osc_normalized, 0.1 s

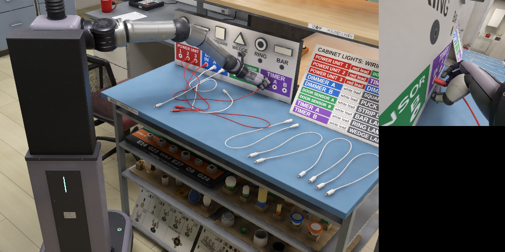R 267 -803 904, 37 -51 -78, -68 -72 14, 13, tips 14 21 90, 14 57 92, 6 36 60, -8 34 54. Base. Camera -1522 -434 1796, 85 -2 -52, -2 -100 1

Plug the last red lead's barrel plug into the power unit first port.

[-0.021, 0.031, 0.027, 0.000, 0.000, 0.000, 0.70, 0.000, 0.000, 0.000, 0.000, 0.000, 0.000, 0.000, 0.000, 0.000, 0.000, -0.001, 0.008, 0.000, 0.000, 0.000]
